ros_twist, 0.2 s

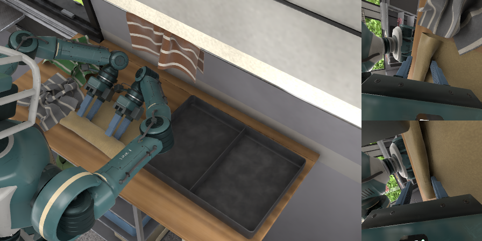R 387 -16 40, -84 1 -54, 54 -1 -84, 49. L 391 110 42, -84 0 -54, 54 0 -84, 48. Base. Camera -255 -763 1290, 51 38 -78, 60 -80 0

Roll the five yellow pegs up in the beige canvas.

right_twist: {linear: {x: 0.077, y: -0.002, z: 0.033}, angular: {x: 0.01, y: -0.42, z: 0.00}}
right_gripper: {position: 0.051}
left_twist: {linear: {x: 0.076, y: 0.000, z: 0.036}, angular: {x: -0.01, y: -0.43, z: 0.00}}
left_gripper: {position: 0.051}
cmd_vel: {linear: {x: 0.000, y: 0.000}, angular: {z: 0.00}}
